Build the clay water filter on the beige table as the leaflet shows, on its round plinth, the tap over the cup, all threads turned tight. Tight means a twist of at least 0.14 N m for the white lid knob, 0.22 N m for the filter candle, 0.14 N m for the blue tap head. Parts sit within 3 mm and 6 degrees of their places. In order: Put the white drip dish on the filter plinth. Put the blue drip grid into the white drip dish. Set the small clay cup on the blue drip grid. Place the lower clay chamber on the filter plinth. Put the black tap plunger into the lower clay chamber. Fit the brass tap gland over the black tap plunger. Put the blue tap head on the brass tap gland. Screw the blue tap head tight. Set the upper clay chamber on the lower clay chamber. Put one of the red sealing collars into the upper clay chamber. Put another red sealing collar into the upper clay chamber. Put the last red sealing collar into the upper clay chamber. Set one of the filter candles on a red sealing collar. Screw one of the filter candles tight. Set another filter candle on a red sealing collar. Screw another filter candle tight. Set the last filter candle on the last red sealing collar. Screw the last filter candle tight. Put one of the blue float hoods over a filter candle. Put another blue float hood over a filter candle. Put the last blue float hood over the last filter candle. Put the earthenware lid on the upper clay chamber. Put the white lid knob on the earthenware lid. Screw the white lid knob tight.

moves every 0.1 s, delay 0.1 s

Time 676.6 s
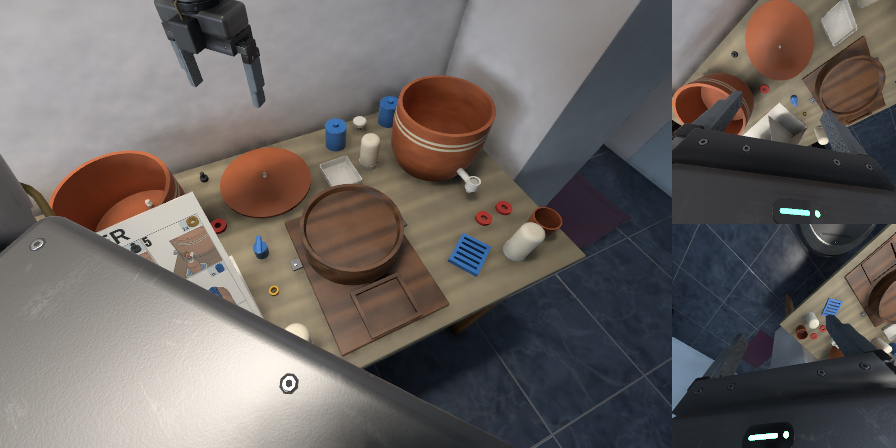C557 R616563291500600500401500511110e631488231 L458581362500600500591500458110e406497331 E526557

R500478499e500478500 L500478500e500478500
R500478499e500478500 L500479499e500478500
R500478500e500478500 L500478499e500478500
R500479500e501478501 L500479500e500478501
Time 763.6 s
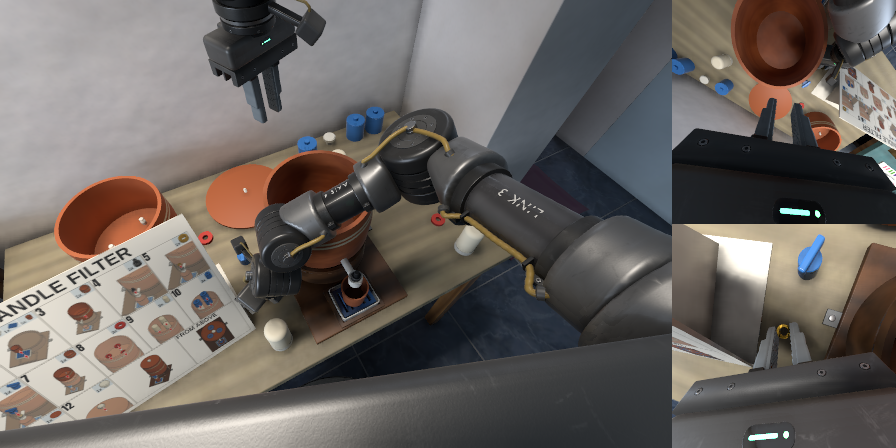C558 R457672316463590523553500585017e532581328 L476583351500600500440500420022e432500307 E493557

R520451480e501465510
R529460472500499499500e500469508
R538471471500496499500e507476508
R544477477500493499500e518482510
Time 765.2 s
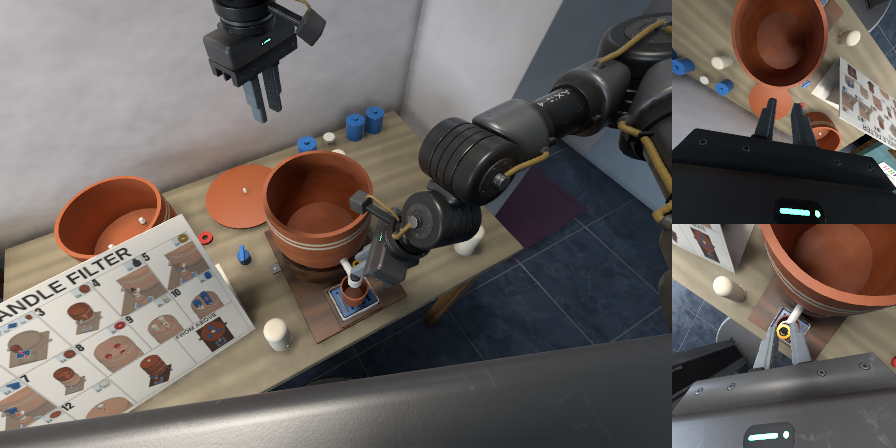C558 R512635312458590512528500596017e590556337 L476583351500600500440500420022e432500307 E493557

hold
hold
hold
hold
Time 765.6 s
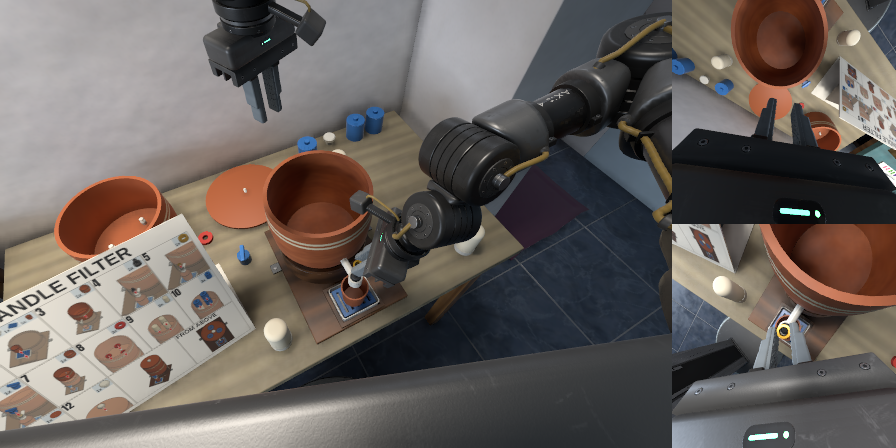C558 R512635312458590512528500596017e591556337 L476583351500600500440500420022e432500307 E493557

R499505500
R498509500
R499512500
R500510499
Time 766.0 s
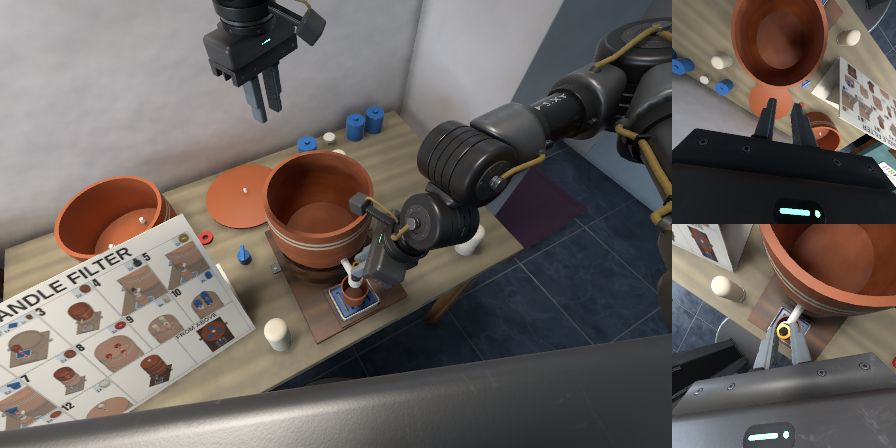C557 R512637313458590512528500596017e591558337 L476583351500600500440500420022e432500307 E493557

R500506500
hold
hold
hold
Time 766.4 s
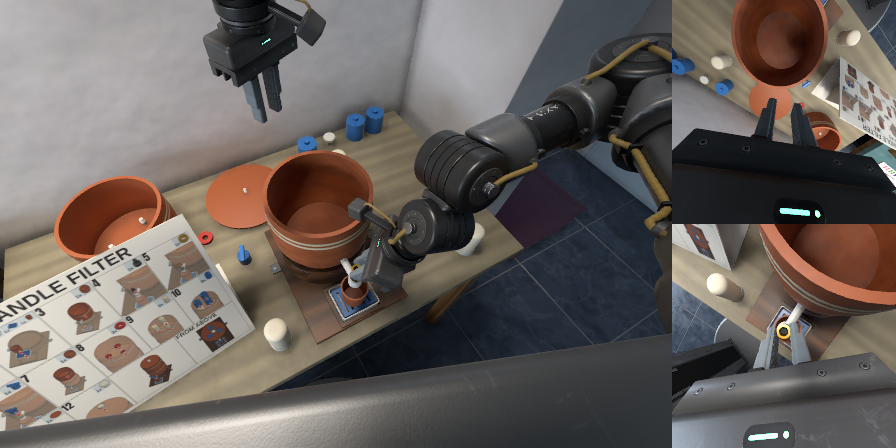C558 R511640313458590512528500596017e591561337 L476583351500600500440500420022e432500307 E493557

R500502499
R501505499
R501507499
R500508500e501505499
R500508500
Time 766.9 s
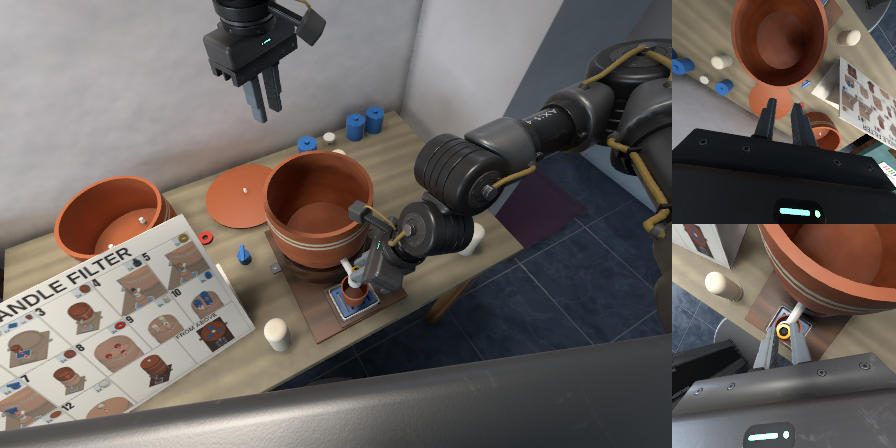C558 R512641312458590512528500596017e592563336 L476583351500600500440500420022e432500307 E493557

R500508500
hold
hold
hold
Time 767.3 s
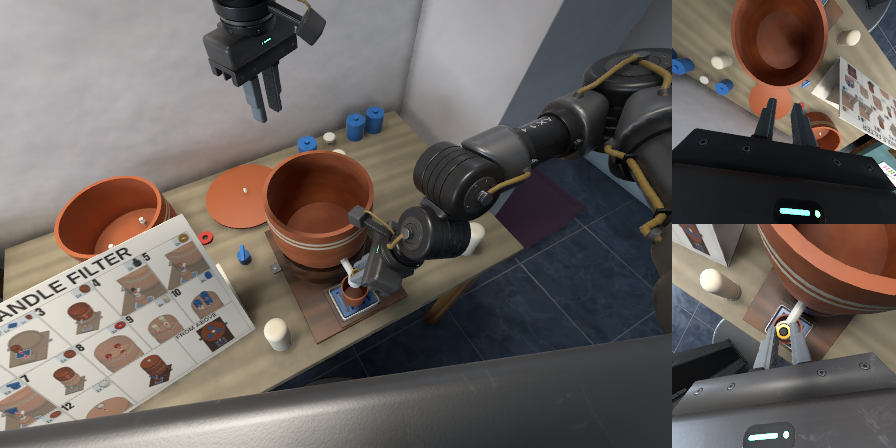C558 R512644312458590512528500596017e592565336 L476583351500600500440500420022e432500307 E493557

R499500500500500500513
hold
hold
hold
hold
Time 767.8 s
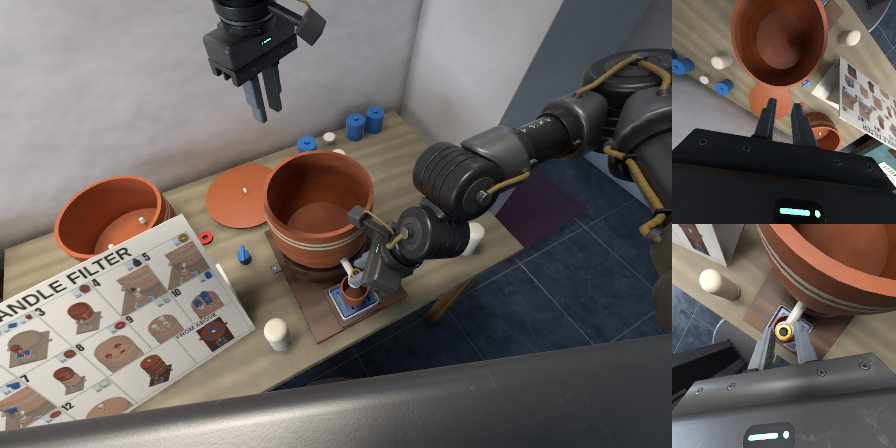C558 R511644312458590512528500596030e592565336 L476583351500600500440500420022e432500307 E493557

hold
R500489499 L494510497500501500500
R502479500 L486522495499502500510
R508475507 L477536491497507499500
R517480515 L471546488496512498500
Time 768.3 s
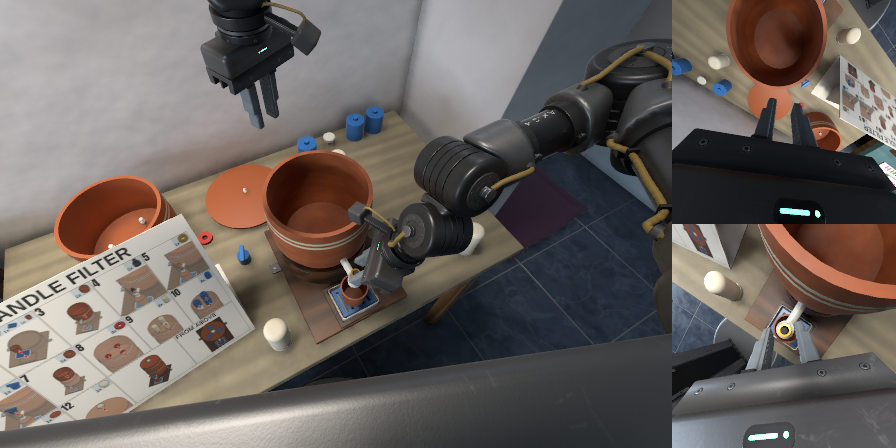C557 R511640312458590512528500596030e591561337 L473587350500600500439500420022e429502308 E493557

R530486525 L468551487495515498500
R541492531 L469552487495516498500
R546496536499500498500 L471553487494517498500e477528507
R546497538499500496500 L472555487494518497500e481530507
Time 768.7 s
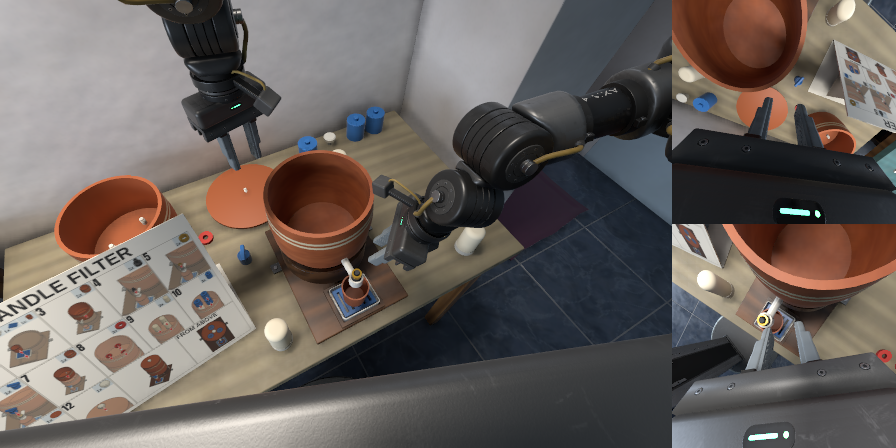C558 R522634321458590512528500596030e609556331 L462606345502600493426497433032e417512312 E493557

R544498542498500493500 L474556488494517497500
R544500544497500489500e513483491 L476559490495517496500e484541508
R543502547496500485500e496480503 L481559492495517496500e486547508
R543504549495500482500 L484561493495517495500e491556508
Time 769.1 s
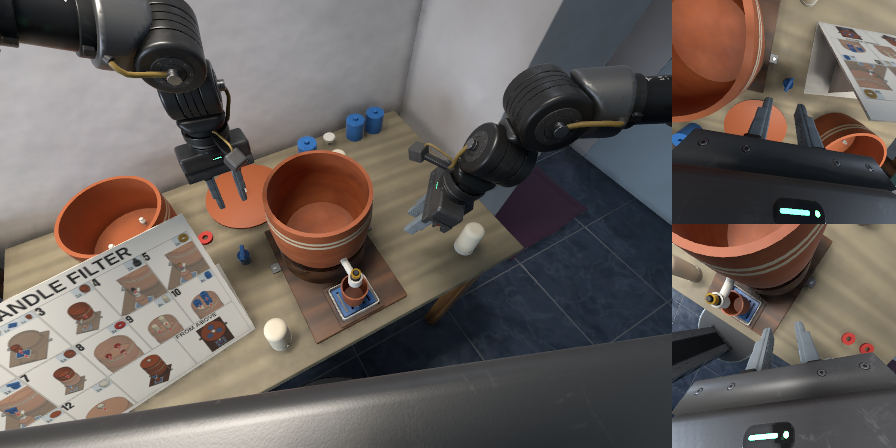C557 R540633337467594510528500596030e621551323 L451628341503599485412496453032e410526315 E493557

R541504548494500481500 L489560495495515496500e497554507
R538503545495500482500 L493557496496513496500e501554505
R531502536496500485500 L497546497498509497500e503543502
R523501526497500489500 L499532499
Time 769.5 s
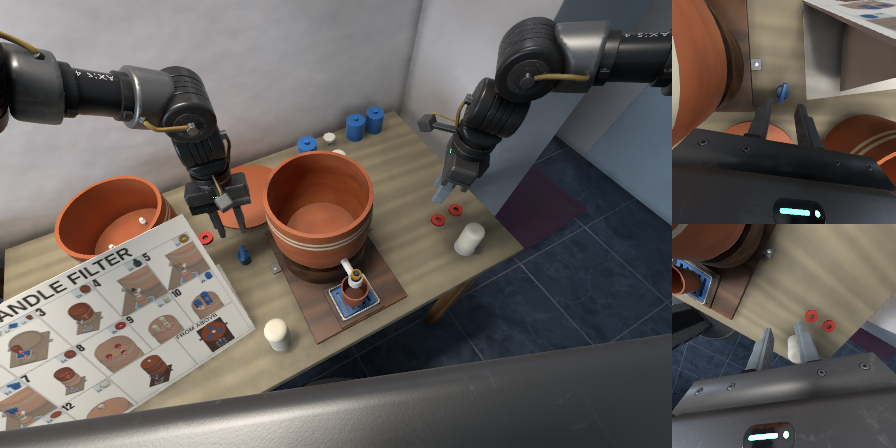C558 R557635356490599502528501596030e614545328 L447653338505597477404499473032e409548317 E493557

R512500514499500493500 L500517500
hold
R501500500
hold
